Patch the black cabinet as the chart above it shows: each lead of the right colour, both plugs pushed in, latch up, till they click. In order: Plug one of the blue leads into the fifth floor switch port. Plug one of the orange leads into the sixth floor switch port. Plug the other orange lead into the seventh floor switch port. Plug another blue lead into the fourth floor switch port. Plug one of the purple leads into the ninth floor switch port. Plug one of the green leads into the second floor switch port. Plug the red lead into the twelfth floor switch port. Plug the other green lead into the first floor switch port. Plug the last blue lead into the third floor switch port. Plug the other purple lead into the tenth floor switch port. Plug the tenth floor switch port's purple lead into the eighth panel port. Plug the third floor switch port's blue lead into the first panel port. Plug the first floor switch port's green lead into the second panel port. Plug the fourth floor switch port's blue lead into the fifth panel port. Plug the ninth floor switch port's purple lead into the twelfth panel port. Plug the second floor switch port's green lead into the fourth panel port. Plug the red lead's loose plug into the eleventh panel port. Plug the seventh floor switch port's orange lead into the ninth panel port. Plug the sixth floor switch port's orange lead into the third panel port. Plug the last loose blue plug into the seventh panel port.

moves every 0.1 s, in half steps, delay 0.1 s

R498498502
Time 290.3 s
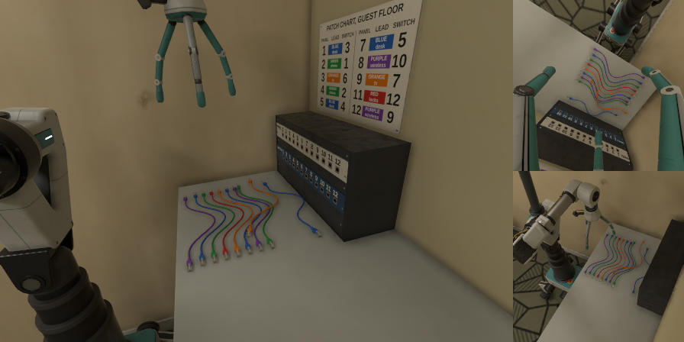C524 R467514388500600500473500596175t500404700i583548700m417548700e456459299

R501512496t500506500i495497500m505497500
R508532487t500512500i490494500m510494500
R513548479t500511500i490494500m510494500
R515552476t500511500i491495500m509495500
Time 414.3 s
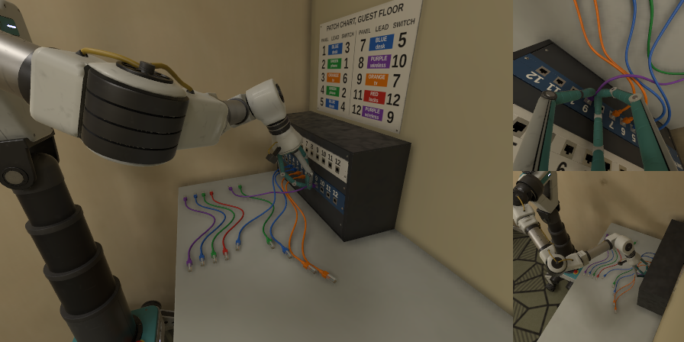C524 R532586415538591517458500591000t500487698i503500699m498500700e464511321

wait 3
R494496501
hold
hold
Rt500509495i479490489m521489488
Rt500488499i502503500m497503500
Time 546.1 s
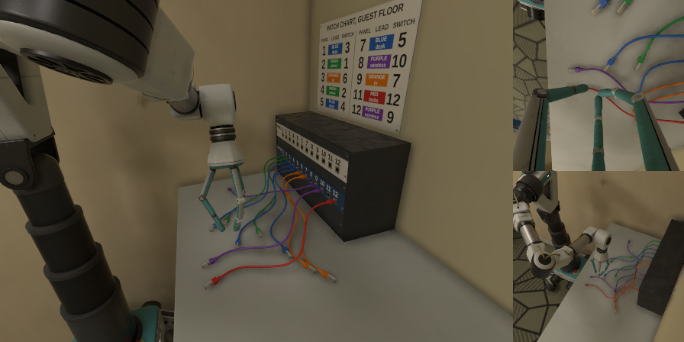C524 R479589370504596472600496499016t500471700i506503700m494503700e465488304

R459508470504548499500
R459508470502548498500
R459506470502546498500
R459506470502546498500e475506456
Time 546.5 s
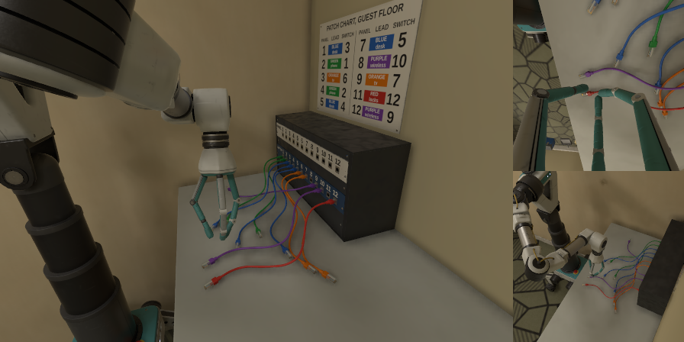C524 R472591364497597474595495471016t500471700i506503700m494503700e462490297

R459506470502546498500e475500456
R461506471502546498500
R465506475502540498500
R472504480502530498500
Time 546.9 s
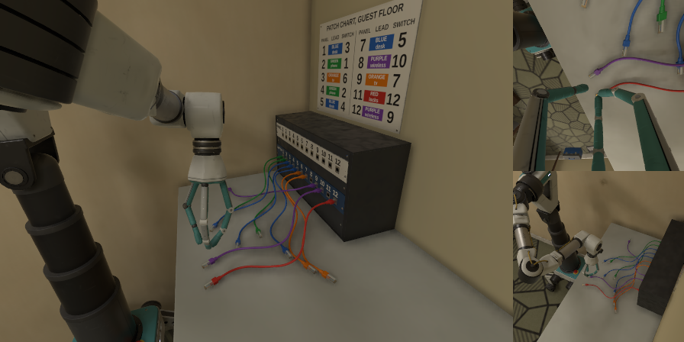C524 R465592359492597478584495446016t500471700i506503700m494503700e458490290

R483502490500518498500
R492500497500508500500
hold
R498498502
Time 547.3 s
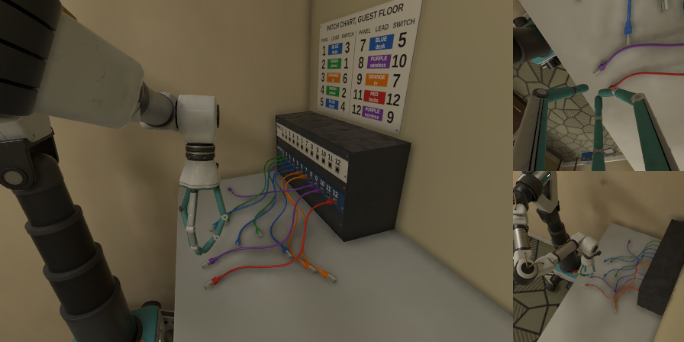C524 R463593357490597479578495437016t500471700i506503700m494503700e456491288

hold
hold
R504510513
R513526522500500498500
R520542533502498498500
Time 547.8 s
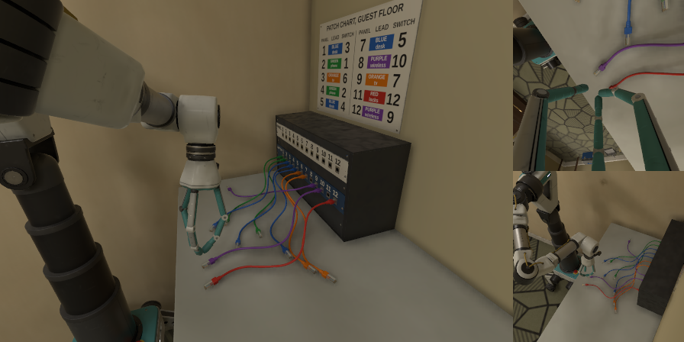C524 R463594358490597479578495437016t500471700i506503700m494503700e457492289

R520550533
R515550526502498498500
R508542517
R503528508
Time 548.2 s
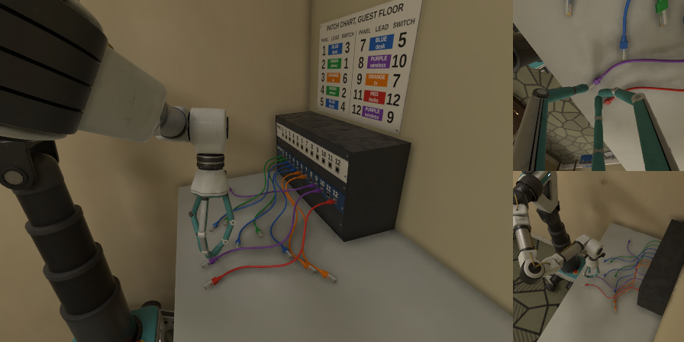C524 R467602363490597480578495438016t500471700i506503700m494503700e459497295

R501512504
hold
hold
hold
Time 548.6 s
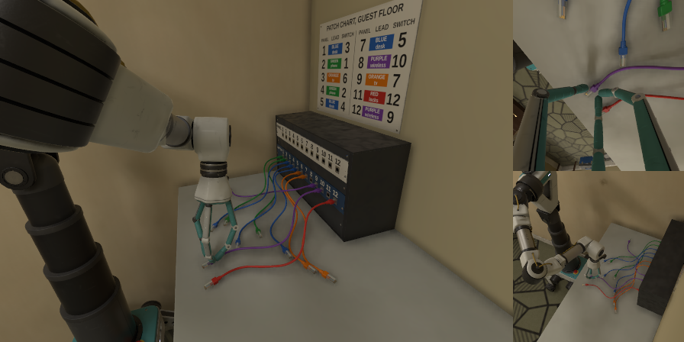C524 R467605364491598480578495438016t500471700i506503700m494503700e459498295

R496504501503500496500
R496512499507498493500
R496516499509498491500
R496514499509498491500
R496508501
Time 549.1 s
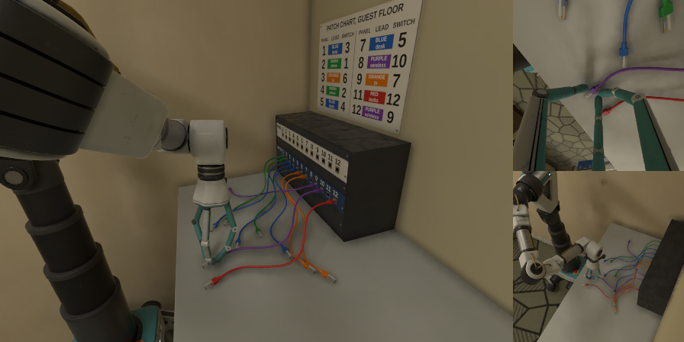C524 R467607364494599484579495438016t500471700i506503700m494503700e457499293

hold
hold
Rt500499500
Rt500498500
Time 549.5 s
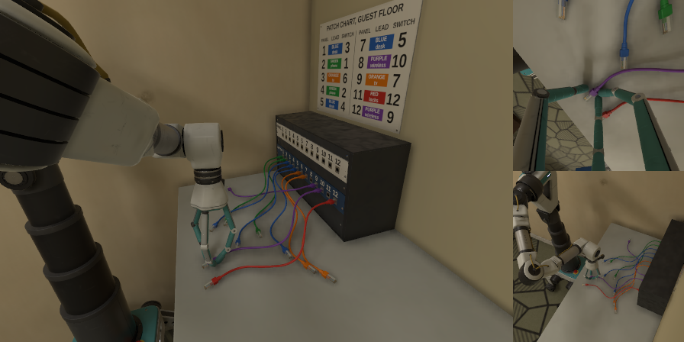C524 R467608364496599486579494439015t500472700i506503700m494503700e457499292

Rt500497500
Rt500504500i496498500m504498500
R498500502
hold
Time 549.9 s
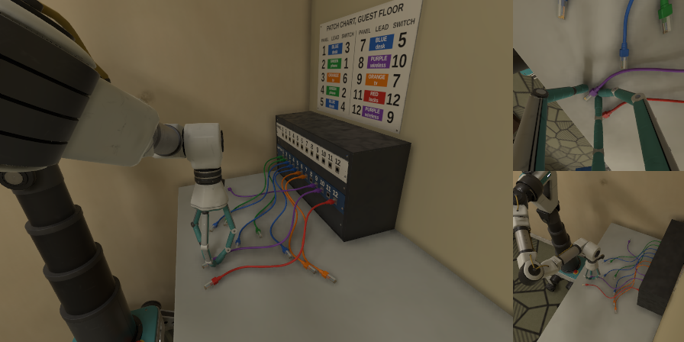C524 R467608364496599486579495439013t500473699i505502700m495503700e457499292

Rt500504500
Rt500504500
Rt500504500
Rt500502499i493497497m507497497
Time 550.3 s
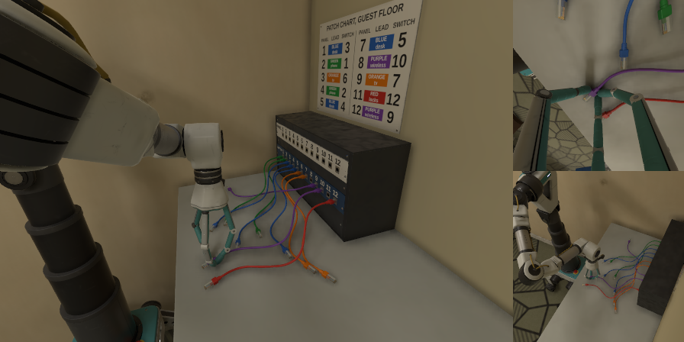C524 R467608364496599486579494439010t500478699i505502700m495502700e457499292

R498500500t500507498i486493494m514493494
Rt500513496i480489490m520489490
Rt500513496m520490490
Rt500510497i483491492m518491492
